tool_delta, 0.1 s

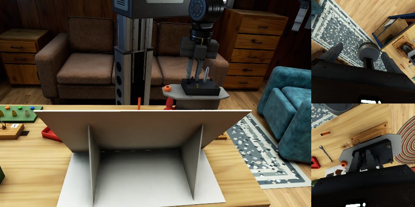R 147 274 616, 0 100 0, 100 0 -2, 17. L 565 116 796, 0 100 0, -80 0 -61, 110. Base. Camera 484, 4 54 84, 100 -8 0

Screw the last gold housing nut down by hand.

R500500499500500483483 L500500500 B500500500
